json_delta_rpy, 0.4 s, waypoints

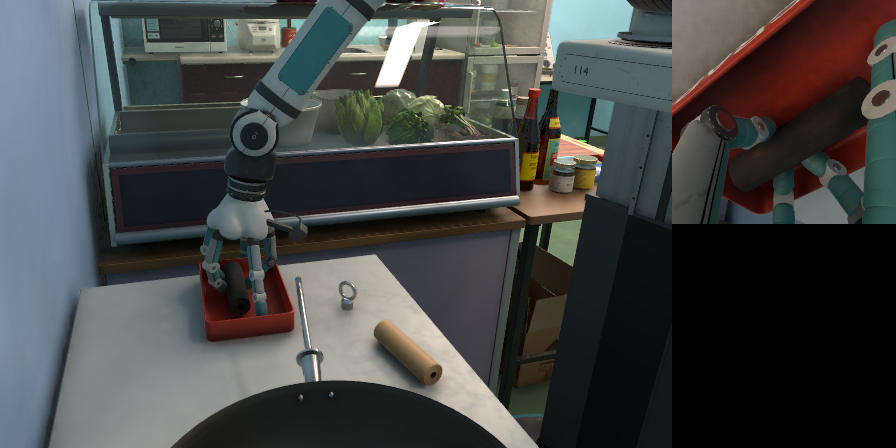R 680 -255 28, 17 -5 -98, 95 -26 18, 30, tips 0 -24 146, 100 -32 140, 14 17 146, -13 17 146, -89 -29 145. Base. Camera 965 550 480, -47 -79 -38, -86 50 2

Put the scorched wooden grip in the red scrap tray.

{"arm": {"position": {"x": -0.3, "y": -1.0, "z": 0.5}, "thumb": {"thumb_x": 0.0, "thumb_y": -1.2, "thumb_z": 0.2}, "index": {"index_x": -0.9, "index_y": 0.6, "index_z": 0.5}, "middle": {"middle_x": 0.0, "middle_y": 1.1, "middle_z": 0.0}, "ring": {"ring_x": -1.0, "ring_y": 0.2, "ring_z": 0.0}, "little": {"little_x": -0.8, "little_y": -0.3, "little_z": -0.2}}, "base": {"forward": 0.1, "left": -0.1, "turn_left": 0.0}}
